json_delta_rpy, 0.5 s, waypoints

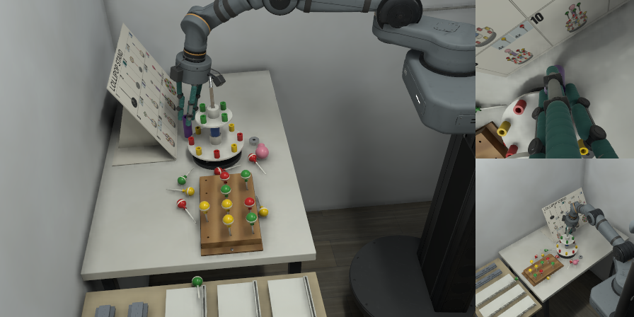R 755 -114 88, 20 6 -98, 31 -95 1, 25. Base. Camera 512 1086 906, 6 -77 -63, -100 -4 -4

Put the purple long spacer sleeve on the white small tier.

{"arm": {"position": {"x": -34.6, "y": 24.4, "z": 193.8}, "rotation": {"roll": -0.2, "pitch": 1.5, "yaw": 29.4}, "grip": 0.13}}
